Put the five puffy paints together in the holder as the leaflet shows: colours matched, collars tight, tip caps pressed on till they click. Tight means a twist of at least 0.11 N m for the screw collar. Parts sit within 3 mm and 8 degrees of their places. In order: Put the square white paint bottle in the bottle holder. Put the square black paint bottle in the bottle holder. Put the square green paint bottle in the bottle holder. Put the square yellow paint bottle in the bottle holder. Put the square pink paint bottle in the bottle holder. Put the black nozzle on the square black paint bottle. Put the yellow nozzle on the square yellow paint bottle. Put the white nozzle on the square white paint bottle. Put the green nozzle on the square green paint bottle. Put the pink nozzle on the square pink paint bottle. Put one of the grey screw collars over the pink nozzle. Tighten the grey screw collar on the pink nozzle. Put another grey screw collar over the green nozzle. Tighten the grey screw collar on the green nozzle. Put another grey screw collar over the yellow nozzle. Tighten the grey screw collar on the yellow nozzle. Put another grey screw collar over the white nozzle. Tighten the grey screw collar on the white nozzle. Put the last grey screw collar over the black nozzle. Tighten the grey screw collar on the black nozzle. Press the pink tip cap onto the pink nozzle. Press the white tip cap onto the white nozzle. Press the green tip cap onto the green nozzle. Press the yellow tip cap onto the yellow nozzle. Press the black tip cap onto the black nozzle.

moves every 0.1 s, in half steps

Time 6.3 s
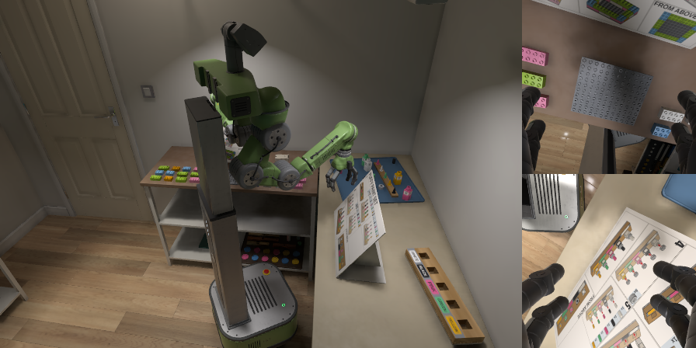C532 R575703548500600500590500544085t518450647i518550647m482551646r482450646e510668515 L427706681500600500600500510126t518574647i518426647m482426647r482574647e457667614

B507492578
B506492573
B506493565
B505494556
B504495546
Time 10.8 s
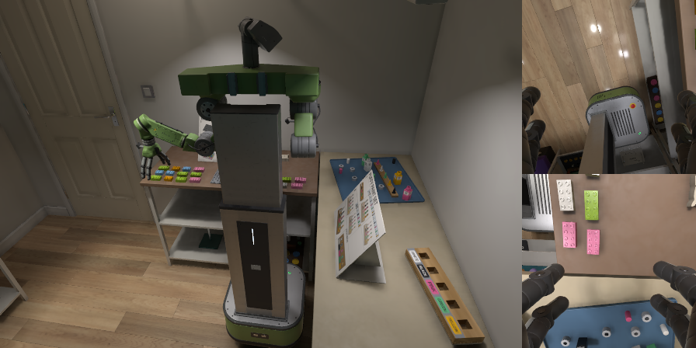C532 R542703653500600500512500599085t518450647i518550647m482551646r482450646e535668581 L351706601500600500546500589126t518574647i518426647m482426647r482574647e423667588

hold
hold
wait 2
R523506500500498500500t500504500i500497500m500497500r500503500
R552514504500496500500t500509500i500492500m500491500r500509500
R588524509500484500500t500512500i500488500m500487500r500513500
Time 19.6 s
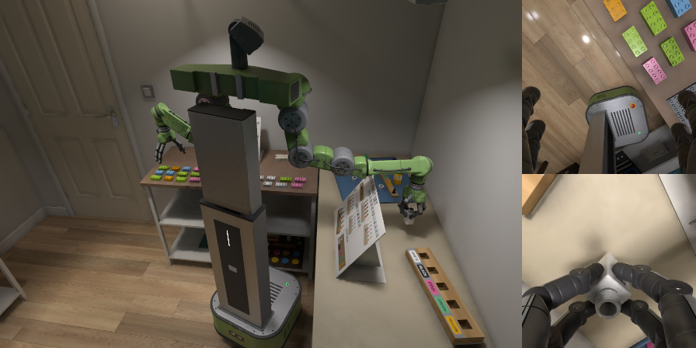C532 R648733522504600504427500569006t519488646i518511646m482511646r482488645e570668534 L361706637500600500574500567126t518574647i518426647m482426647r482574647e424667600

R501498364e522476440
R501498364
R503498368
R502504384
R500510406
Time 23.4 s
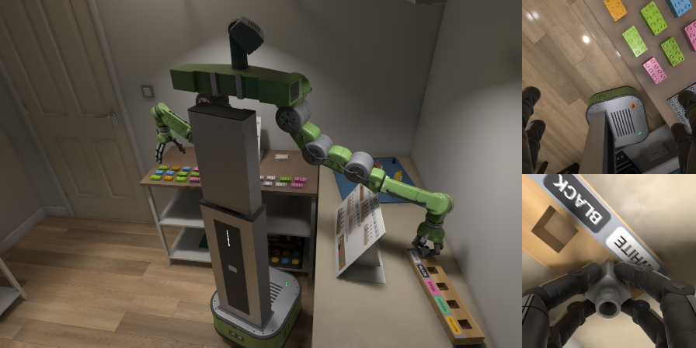C532 R649747482504600504427500569011t519486646i518513646m482513646r482486646e581662513 L361706637500600501574500567126t518574647i518426647m482426647r482574647e424667600

Rt500498500i500502500r500498500
Rt500494500i500507500m500506500r500494500
Rt499491500i500511500m500510500r500491500
Rt500493500r500492500
Rt500497500i500505500m500505500r500497500
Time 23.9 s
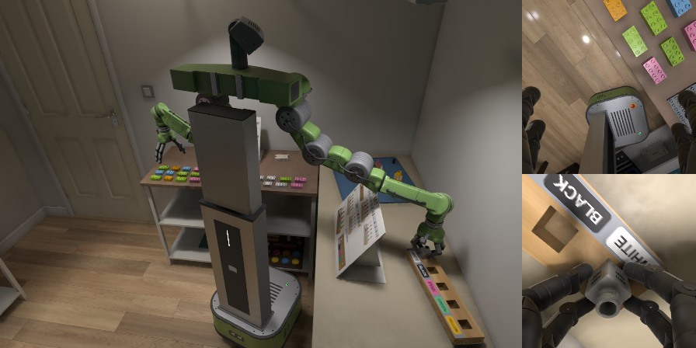C532 R649747482504600504427500569029t519477647i518523646m482522646r482477646e581662513 L361706637500600501574500567126t518574647i518426647m482426647r482574647e424667600

Ri500501500
R498486502
R498464502
R498440502
R498422504
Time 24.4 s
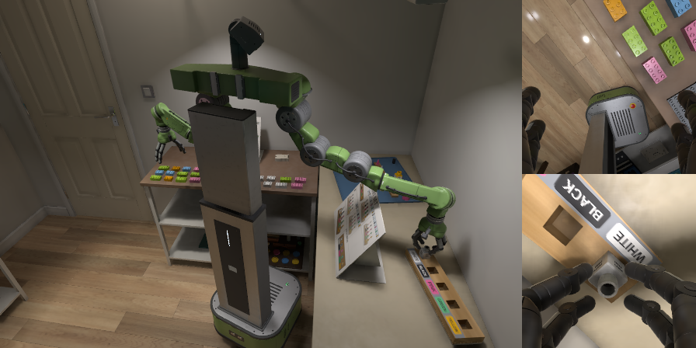C532 R649738482504600504427501569029t519478647i518523646m482523646r482478646e579661514 L361706637500600501574500567126t518574647i518426647m482426647r482574647e424667600

R494428526t500496500i500503500m500503500r500496500
R488448558
R482472594500502502500
R478490620500504502500
R477502636502506502500
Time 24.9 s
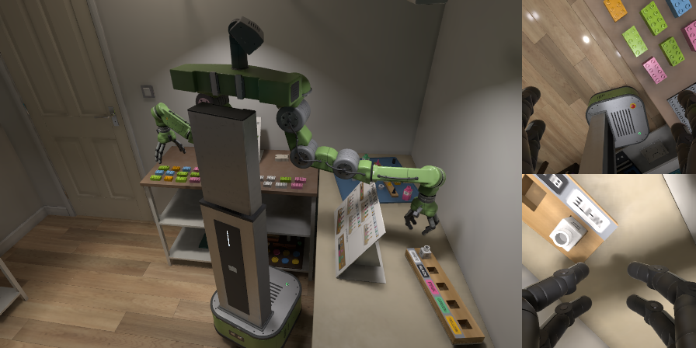C532 R646729502505600503429501570036t519474647i518526647m482526646r482474646e571664524 L361706637500600501574500567126t518574647i518426647m482426647r482574647e424667600

R477508640502506502500
R479510640502506502500
R481510638502508502500
R483510638502508502500
R485510638502508500500
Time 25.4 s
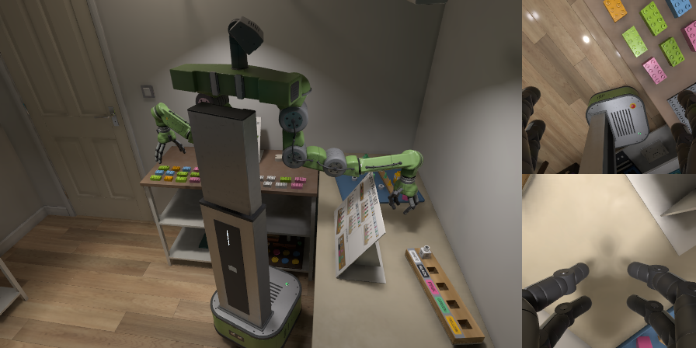C532 R642732538504600503434500575036t519474647i518526647m482526646r482474646e563671540 L361706637500600500574500567126t518574647i518426647m482426647r482574647e424667600

R487510638502506500500
R487510638502506500500
R477510636502506500500
R464510632502508500500
R448508618
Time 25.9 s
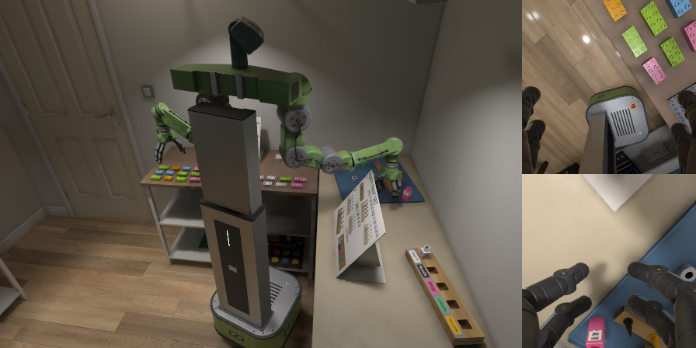C532 R636734573504600503438501579036t519474647i518526647m482526646r482474646e559675552 L361706637500600500574500567126t518574647i518426647m482426647r482574647e424667600

R436506598502504500500
R436506570e458508514 Le500502500
R448504542
R468502522
R486502506502500502500
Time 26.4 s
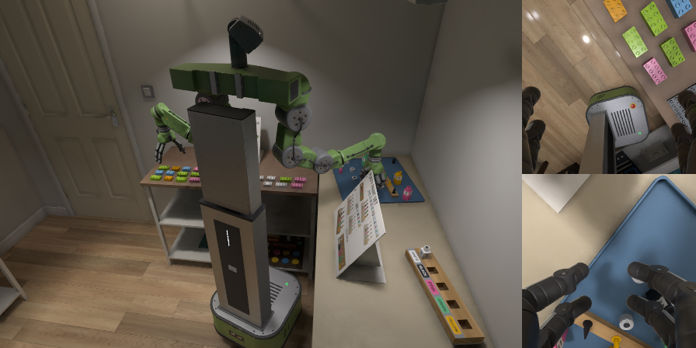C532 R624736587505600503439500580036t519474647i518526647m482526646r482474646e550677556 L361706637500600500574500567126t518574647i518426647m482426647r482574647e424667600

hold
hold
hold
hold
hold
hold
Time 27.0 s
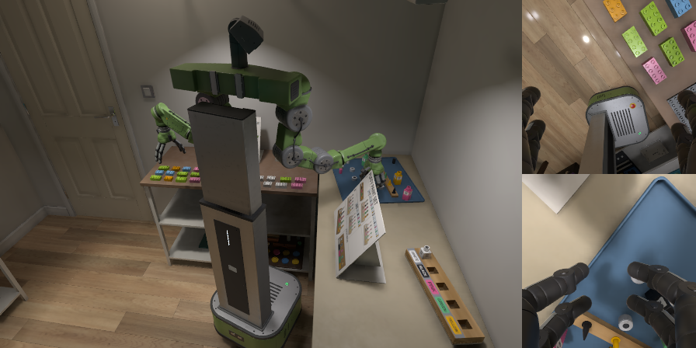C532 R624736586504600503439500580036t519474647i518526647m482526646r482474646e550677556 L361706637500600500574500567126t518574647i518426647m482426647r482574647e424667600

hold
R500504498e500506500 L500504498e500504500
R500516498e500518500 L500516498e500516500
R498534498e498530500 L500534498e500530500
R498542500e498536500 L498544500e500538500
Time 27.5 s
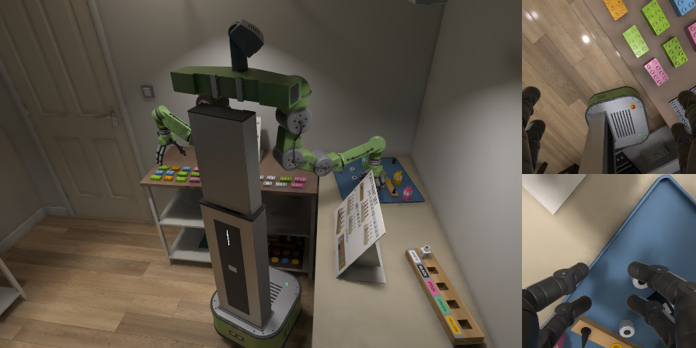C532 R624741586504600503439499580036t519474647i518526647m482526646r482474646e550681555 L361711637500600500574500567126t518574647i518426647m482426647r482574647e424670600

R498540500e498536500 L498542500e500538500
R500534498e500534500 L498536498e500536500
R500532498e500534500 L500532498e500534500
R500534498e500536500 L500534498e500536500
R498534498e500536500 L500534498e500536500
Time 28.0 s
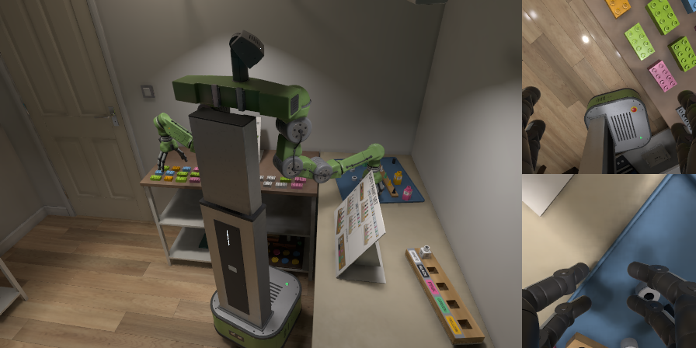C532 R624750586504600503439499580036t519474647i518526647m482526646r482474646e550690556 L361720637500600500574500567126t518574647i518426647m482426647r482574647e424680600

R498524498e500532500 L498524498e498530502
Re500520500 Le498514502
hold
hold
Re502500500 Le500502500
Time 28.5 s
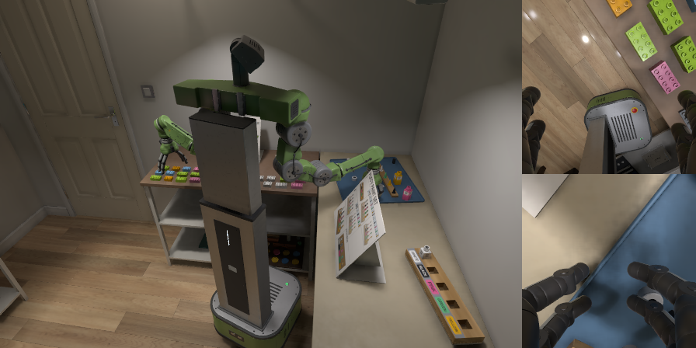C532 R624752586504600503439500580036t519474647i518526647m482526646r482474646e550694555 L361722637500600500574500567126t518574647i518426647m482426647r482574647e424683600

hold
R500490500
R500472500
R500454508
R502444528
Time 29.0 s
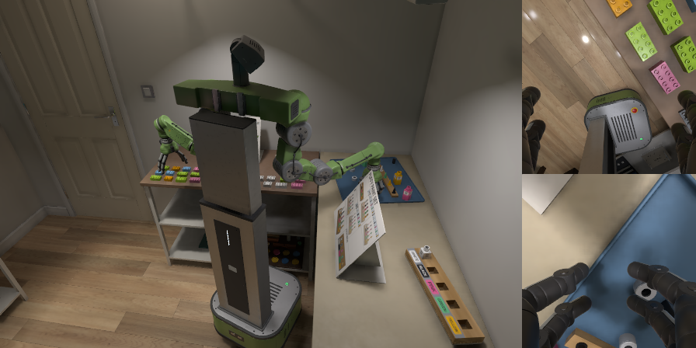C532 R624746588504600504439500580036t519474647i518526647m482526646r482474646e551693556 L361722637500600500574500567126t518574647i518426647m482426647r482574647e424684600

R506444558
R510450592 L500500500
R510460608
R510470606
R508484586
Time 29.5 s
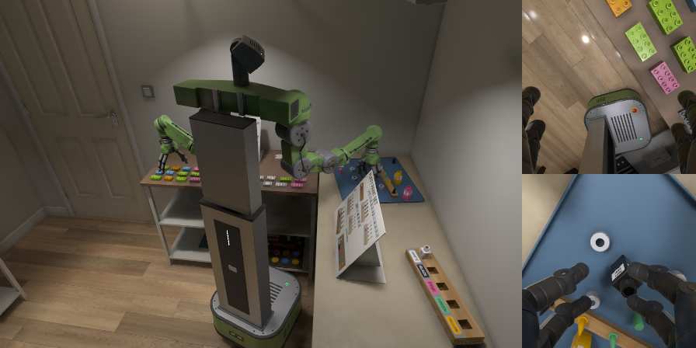C532 R627736611504600503439500580036t519474647i518526647m482526646r482474646e559685567 L361722637500600500574500567126t518574647i518426647m482426647r482574647e424684600

R504498556
R500506528502502498500
R500504508
hold
hold
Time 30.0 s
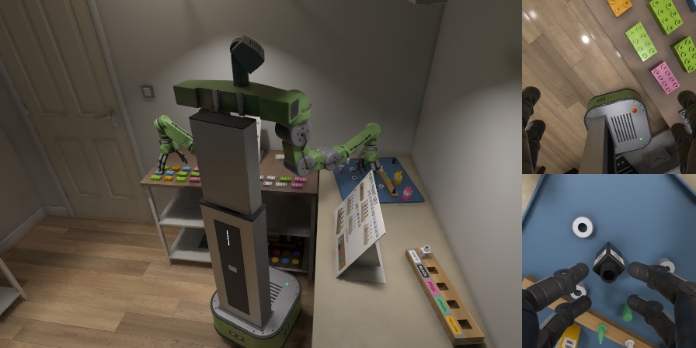C532 R628736617504600503440500580036t519474647i518526647m482526646r482474646e562684572 L361722637500600500574500567126t518574647i518426647m482426647r482574647e424684600

hold
R498516500500498500500t500504500i500497500m500497500r500504500
R498532498500496500500t500505499i500493499m500494499r500506499
R498546498t500502500i500498500m500498500r500501500
R500550496t500502500i500497500m500497500r500502500
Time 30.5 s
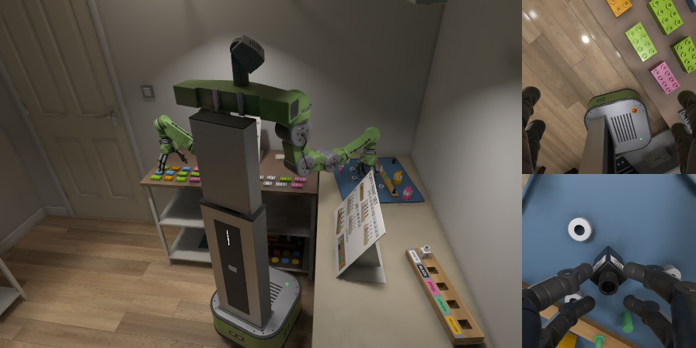C532 R627743617504600503439500579029t519477646i518522646m482522646r482477646e562686572 L361722637500600500574500567126t518574647i518426647m482426647r482574647e424684600

R500546498t500507498i500491497m500490497r500509497
R500532498t500504500i500496500m500496500r500504500
R498516498t500504501i500497501m500497501r500503501
R498504498i500499502m500499502r500500502
Rt500504501i500497501m500497501r500502501
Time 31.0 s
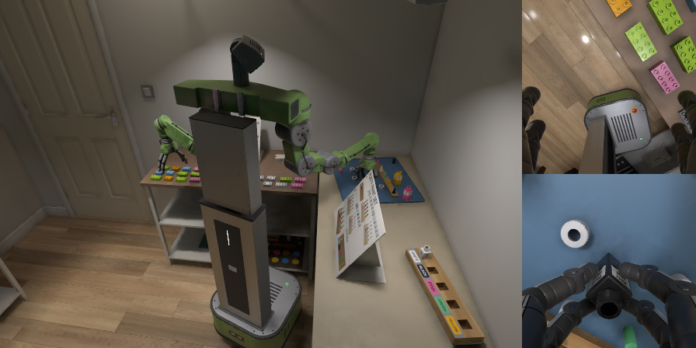C532 R627749617504600503439500579018t519483647i518517647m482517647r482482646e561689571 L361722637500600500574500567126t518574647i518426647m482426647r482574647e424684600

Rt500505500i500495500m500495500r500504500
Rt500506500i500494500m500495500r500505500
Rm500495500r500505500
Rt500501499i500499499m500500499r500505500
Rt500506498i500492497m500492497r500506498
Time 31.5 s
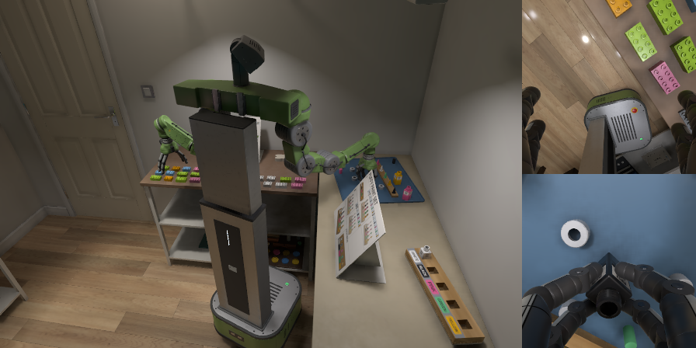C532 R627749617504600503439500579011t519487647i518514647m482514647r482486647e561689571 L361722637500600500574500567126t518574647i518426647m482426647r482574647e424684600

R500496498t500512494i500483492m500483492r500514493
R500476500t500514494i500481491m500481491r500516492
R500450498m500482492
R500414494
R502388482i500481492r500516493
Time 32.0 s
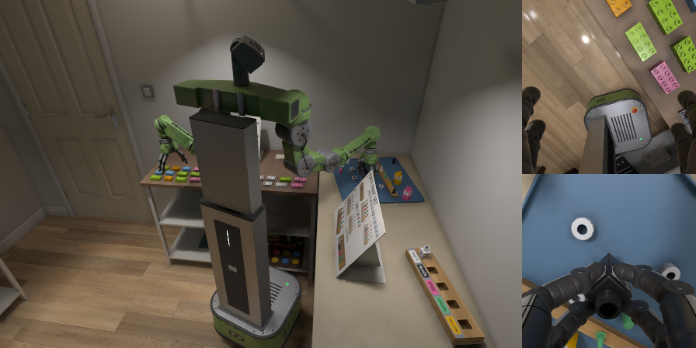C532 R628737616505600504439500579007t519489646i518512646m482511646r482487646e561686571 L361722637500600500574500567126t518574647i518426647m482426647r482574647e424684600

R508380460500502500500t499514493i500479490m500480491r500519491
R516392432498504502500t499516493i500477489m500478490r500521490
R524424400498512502500t499517492i500476488m500477489r500522489
R530454380498520502500
R533480366498530502500
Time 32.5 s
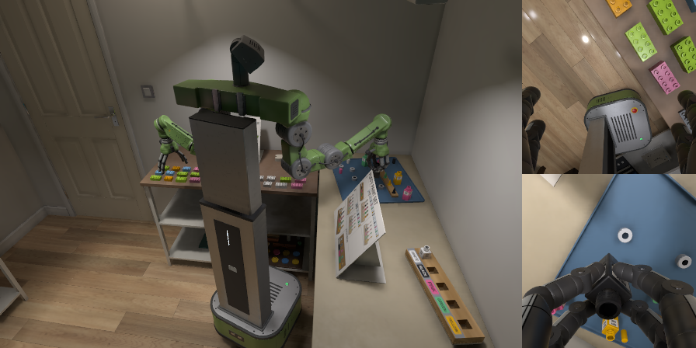C532 R633717594505600503447500585006t519489646i518511646m482511646r482488646e563677564 L361722637500600500574500567126t518574647i518426647m482426647r482574647e424684600

R535492362500538502500
R533498362498544502500
R531498362498546502500
R525498362498546502500
R521500360498544500500
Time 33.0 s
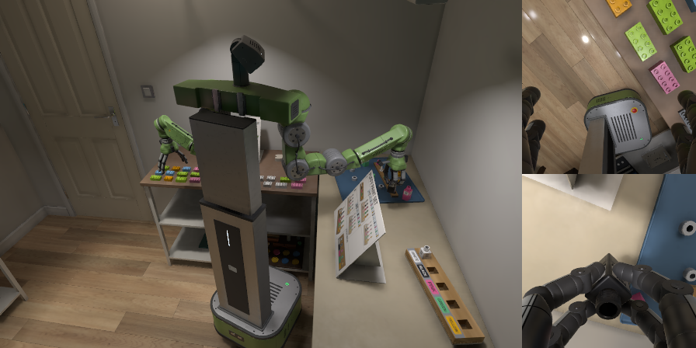C532 R640717559504600501483499599006t519489646i518511646m482511646r482488646e565677551 L361722637500600500574500567126t518574647i518426647m482426647r482574647e424684600

R515500360498544500500
R513498360498546500500
R511496362498546500500
R511498362498544500500
R513498362498544498500
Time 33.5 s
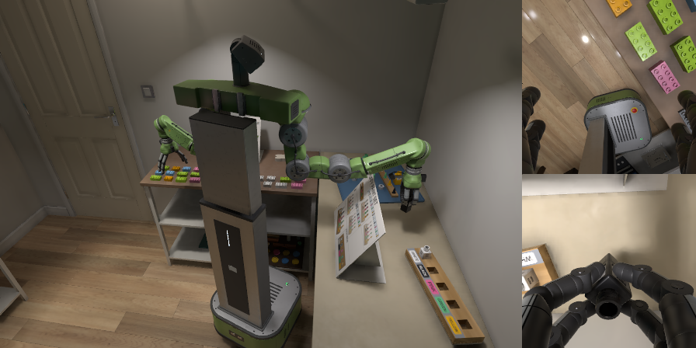C532 R643717524504600499522500597006t519489646i518511646m482511646r482488646e568678537 L361722637500600500574500567126t518574647i518426647m482426647r482574647e424684600

R513498362498544498500
R513498362498546498500
R513498362498544498500
R515498362498542498500
R515498362498536498500
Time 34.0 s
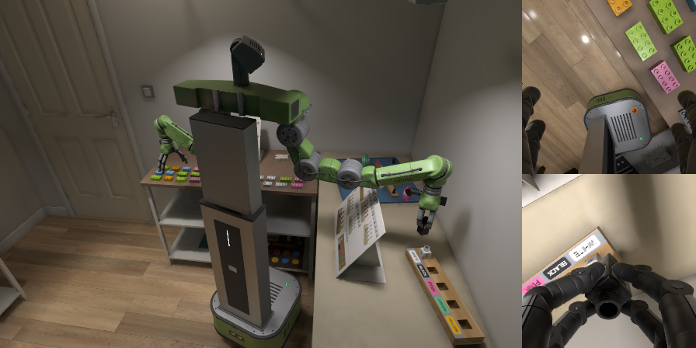C532 R647717488503600498558500582006t519489646i518511646m482511646r482488646e576675521 L361722637500600500574500567126t518574647i518426647m482426647r482574647e424684600

R515504366498528498500
R512512376498518498500
R510528406498510498500
R506544440
R502568474
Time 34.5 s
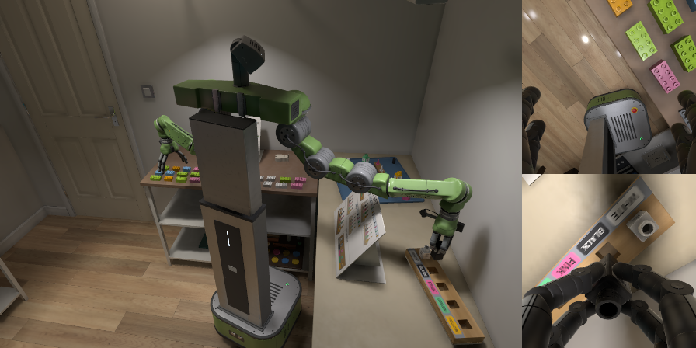C532 R649724463503600497567500574006t519489646i518511646m482511646r482488646e582669506 L361722637500600501574500567126t518574647i518426647m482426647r482574647e424684600

R502582494 L498502502
R502574504
R502552504
R500524504
hold
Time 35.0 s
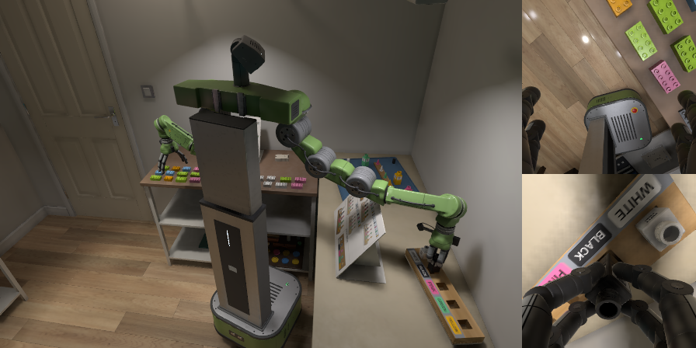C532 R649738463503600497567500574006t519489646i518511646m482511646r482488646e582674506 L361722637500600501574500567126t518574647i518426647m482426647r482574647e424684600

hold
hold
R498500502
hold
R500500502500502500500
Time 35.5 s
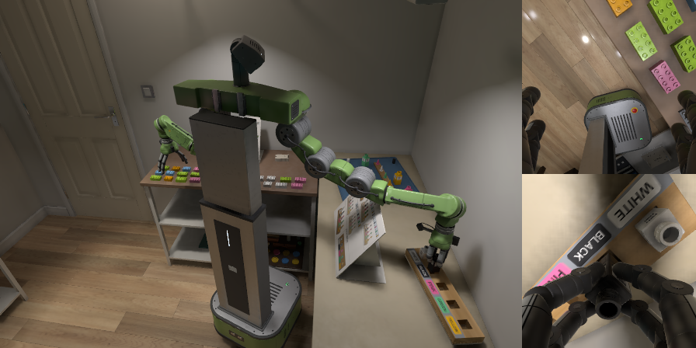C532 R649739463504600496567500574006t519489646i518511646m482511646r482488646e582674506 L361722637500600501574500567126t518574647i518426647m482426647r482574647e424684600

R500500502498504500500
R498502504
R498506504
R498510502i501477488m501478489r501523488
R498510500
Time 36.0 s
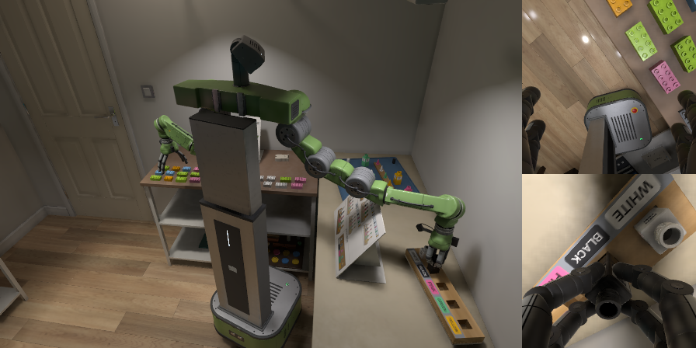C532 R649741463503600496568501573006t519489646i518511646m482511646r482488645e582675507 L361722637500600501574500567126t518574647i518426647m482426647r482574647e424684600

R498510500
R498510500
R498510502
R498508500i501476488m501478489r501522489
R498508500
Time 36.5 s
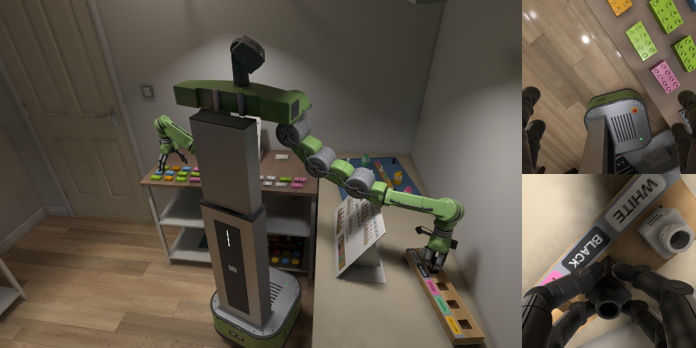C532 R649744463503600496568501573006t519489646i518511646m482511646r482488645e582676507 L361722637500600501574500567126t518574647i518426647m482426647r482574647e424684600

R498510500
R498510502
R498510502
R498510502
R498510500i501477488m501478489r501522489
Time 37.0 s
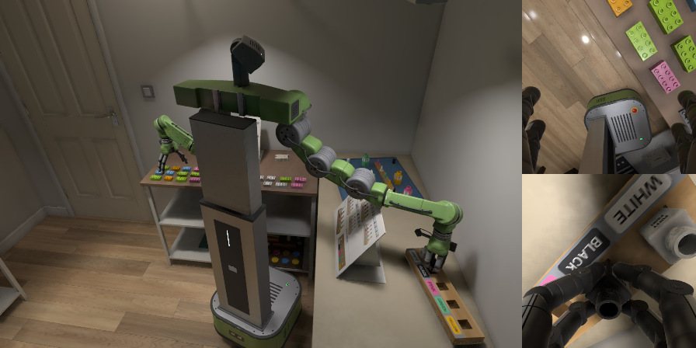C532 R649747463503600496568501573006t519489646i518511646m482511646r482488645e582676506 L361722637500600501574500567126t518574647i518426647m482426647r482574647e424684600

R498508500
Ri501477488m501478489r501522489
Ri501477488m501478489r501522488
Ri501477488m501478489r501522488
Ri501477488m501478489r501522488
Rt499508496i501488495m501488495r501512495
R498500502t500499500i500499500m500499500r500500501
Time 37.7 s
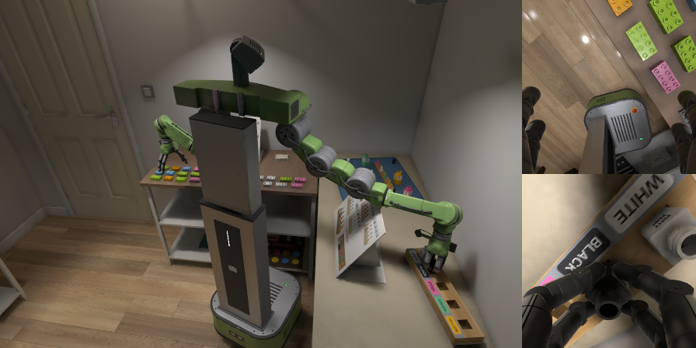C532 R649747463504600496568501573006t519489646i518511646m482511646r482488645e582676506 L361722637500600501574500567126t518574647i518426647m482426647r482574647e424684600

Ri500501500m500501500r500499500
R498498502t500499500i500501500m500501500r500499500
Rt500499500i500502500m500502500r500499500
Rt500498500i500502500m500502500r500498500
Rt499490500i500509500m500510500r500491500
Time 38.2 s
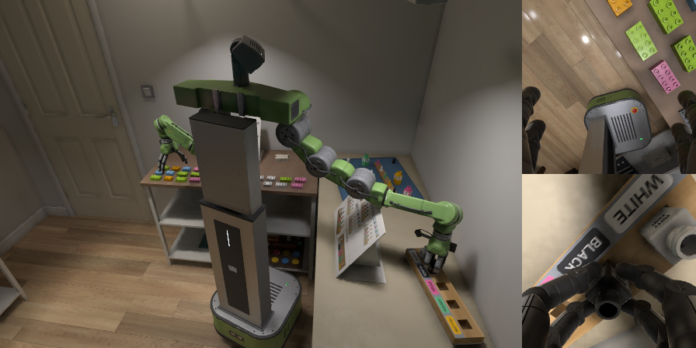C532 R649747463503600496568501573013t519486646i518514646m482514646r482484646e582676506 L361722637500600501574500567126t518574647i518426647m482426647r482574647e424684600

Rt499489500i500511500m500511500r500489500
Rt499492500i500508500m500509500r500491500
Rt500498500i500503500m500503500r500498500
hold
R498498502t500501500m500499500r500502500
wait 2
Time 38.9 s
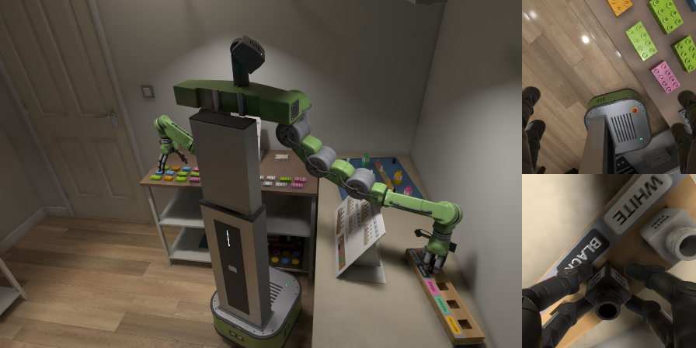C532 R649747463504600496568501573030t519477647i518523646m482523646r482477646e582676506 L361722637500600501574500567126t518574647i518426647m482426647r482574647e424684600

hold
R498474502
R498448502
R498412500
R498392502
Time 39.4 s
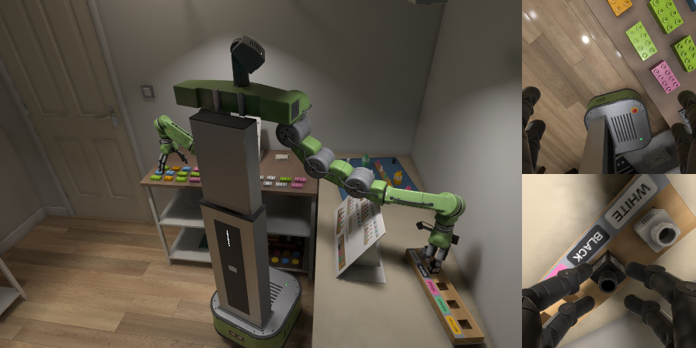C532 R649735463504600495568501573030t518477647i518523646m482523646r482477646e581675507 L361722637500600501574500567126t518574647i518426647m482426647r482574647e424684600

R498390508
R496410524t500497500i500503500m500503500r500497500
R494436558502496502500
R492456596500488502500
R490476626500474502500
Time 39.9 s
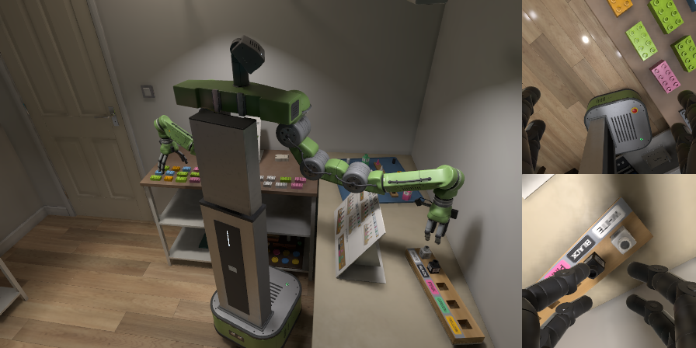C532 R648717477505600495564501577035t518474647i518526646m482525646r482474646e580673513 L361722637500600501574500567126t518574647i518426647m482426647r482574647e424684600

R487488640500462504500
R485498642500454504500
R487500642498448504500
R487500640498444504500
R487498640500444504500
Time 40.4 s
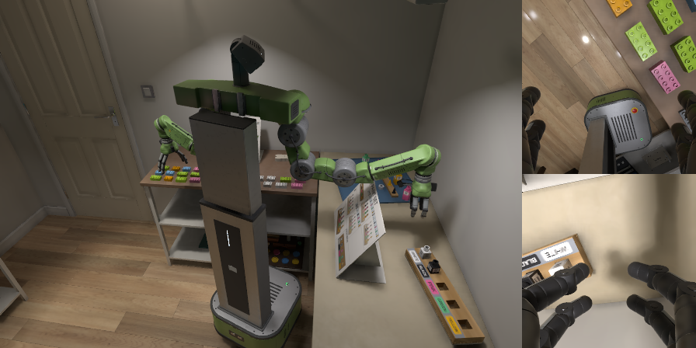C532 R646716513505600495526504596036t518474647i518526647m482526646r482474646e573678531 L361722637500600500574500567126t518574647i518426647m482426647r482574647e424684600

R487500640500444504500
R487500640500444504500
R485500642498444504500
R485498640498444504500
R487500638500444504500
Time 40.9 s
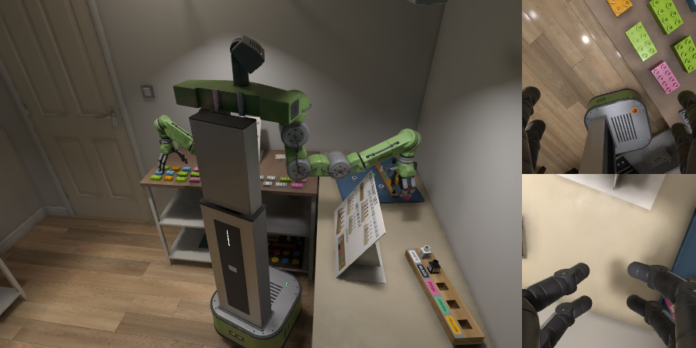C532 R643716549504600495477506597036t518474647i518526647m482526646r482474646e568679546 L361722637500600500574500567126t518574647i518426647m482426647r482574647e424684600

R487498638500444504500
R487500638500444502500
R487500636500446502500
R487508634500454502500
R488520630500464502500
